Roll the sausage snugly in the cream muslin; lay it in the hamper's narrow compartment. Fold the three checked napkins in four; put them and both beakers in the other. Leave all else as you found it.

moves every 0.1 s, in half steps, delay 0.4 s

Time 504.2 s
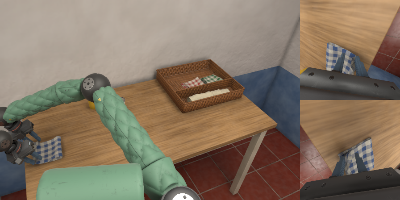C539 R363742461544589510584455531031e455641445 L374743432538589525418545464031e295680307

R478490488 L477490490
R480486489 L481486491
R486474493 L486474493
R496464495500500500503 L493464494500500500503
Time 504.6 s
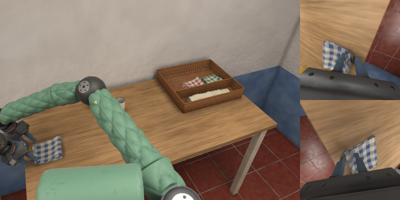C539 R358742459545589510584455531031e450643442 L369743430538589525418545464031e295681302

R506452500 L506454500
R512450504 L514450503e501486513
R512466504 L512464504e502490514
R507486501 Le502502510
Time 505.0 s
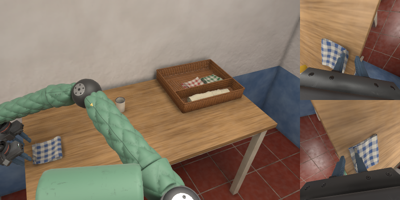C539 R353739457545589510584455531031e448642439 L365739428538589525418545464031e294680299

hold
hold
hold
hold
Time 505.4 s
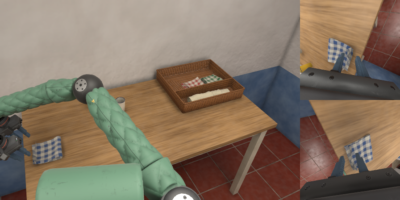C539 R355731457545589510584455531034e450638440 L366731429538589525418545464034e294677300

hold
hold
R514492503498500505500 L513492505500500506500
R526488506494500511500 L524488512498500512500
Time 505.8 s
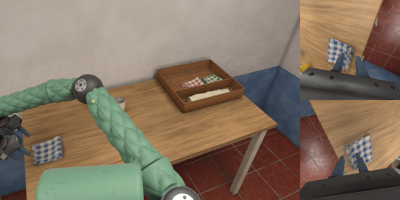C539 R355731457545589510584454531034e450638440 L366732429538589525419545464034e294677300

R541484516492500516500 L539484521497500519500
R550486516489500520503 L549486525495498524503e516470576
R553490519487500521500 L552490526495498526500e521464582
R553494519487500521500 L550492527495498526500e523474583
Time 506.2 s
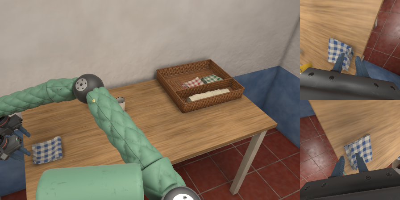C539 R356731458543590509585457531034e455636443 L367731430536590525417543464034e295675304

R551498520488500522500 L548496528495498524500e527480586
R552500522488500522500 L551502529492500523500e534476594
R555508523489498520500e578524542 L553510530492502523500
R557518524489498520500e575532541 L555518529492502523500
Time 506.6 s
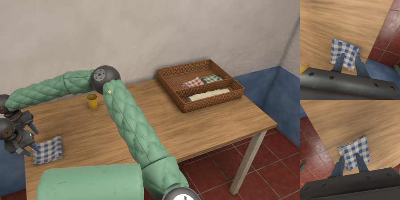C539 R366729461529596502590472534037e473633453 L377729435520595522412528462037e299668319

R553520524491498519503e569532537 L551518529494502522500
R547522520492500516500 L544522523494500518503
R537518515492500512500 L535518518496500512500
R526514511495500509500 L524514512497500510500
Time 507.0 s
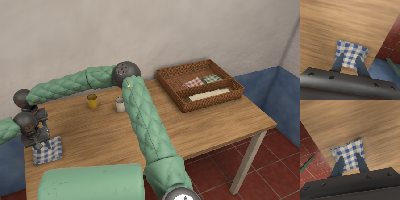C539 R377731466514599494592489537037e493634462 L388731441504599517408510461037e307662338

R515506505498500505500 L514506507
hold
R499496498 L501496497
hold
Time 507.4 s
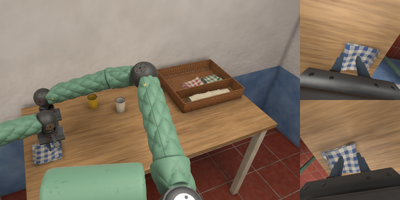C539 R386735470503599488593502538040e505639467 L396736446492599513408498461040e314660351

hold
L502498499
hold
hold
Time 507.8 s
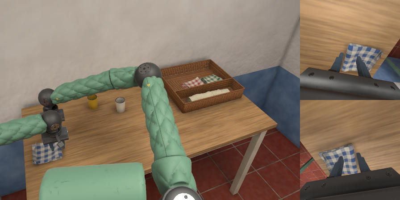C539 R387736471501599487593503538040e506639467 L397736447491599513408496461040e315660352

hold
hold
hold
L501498497
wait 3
R502508499 L501508497
R502522499 L500520496
R502532499 L498530496499500503500
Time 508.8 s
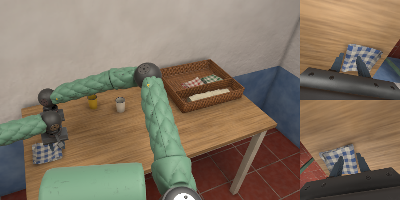C539 R387736471502599487593503538040e506639467 L397737447491599513408496461040e315660352

R503534501499500503500 L499534498
R503532501 L502532499
R504530498 L504530498
R501522497 L502522499
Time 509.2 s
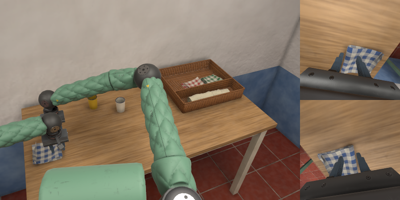C539 R387741471501599487593503538040e506642468 L397741446490599513408496461040e315663352

R501516497 L501514497e503514507
R502510499 L501508497e502510506
R504506498 L502504499e502508506
hold
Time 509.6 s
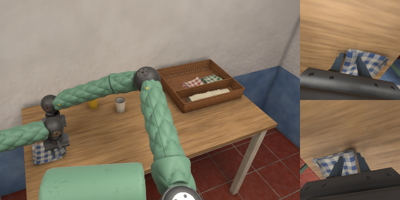C539 R387747471500599487593505538040e505646469 L397748446490599512408495461040e315667353

R501500497500500500493 L502500499500500500493
R497500497 L499500498
R494500496500500500486 L496500495500500500488
R494500496 L493500494
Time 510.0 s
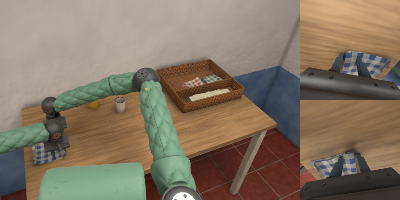C539 R387749471500599487593505538040e505647469 L397749446490599513408495461039e315667353

R496500495501500497493 L493500494500500500493
R493500494 L494500496
R493500494500500500493 L492500497500500500493
R493500494 L491500495
